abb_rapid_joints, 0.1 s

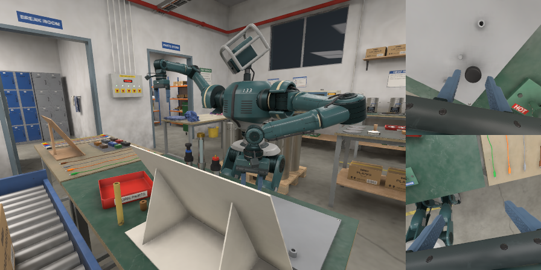R joints 24 130 -12 111 130 -92 9, 285 -437 363, 0 0 -100, 0 -100 0, 110. L joints 85 61 -105 117 -101 73 -101, 385 253 47, 0 -1 -100, 34 -94 1, 46. Torso joints 374. Base. Camera 984 591 395, -70 -68 -20, -70 72 -2
T_ROB_R: MoveAbsJ [24.1,130.4,-11.6,111.2,130.2,-91.6,8.8], vmax, fine, tool0;
T_ROB_R: g_MoveTo 110.0;
T_ROB_L: MoveAbsJ [85.2,60.6,-105.2,117.2,-101.2,73.4,-101.3], vmax, fine, tool0;
T_ROB_L: g_MoveTo 46.1;
Set_torso [373.8];
Set_base [0.0,0.0,0.0];

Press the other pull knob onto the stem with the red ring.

T_ROB_R: MoveAbsJ [24.2,130.4,-11.7,111.2,130.2,-91.7,8.8], vmax, fine, tool0;
T_ROB_L: MoveAbsJ [83.1,59.8,-106.0,116.0,-103.1,71.5,-101.1], vmax, fine, tool0;
Set_base [-0.1,0.1,0.0];
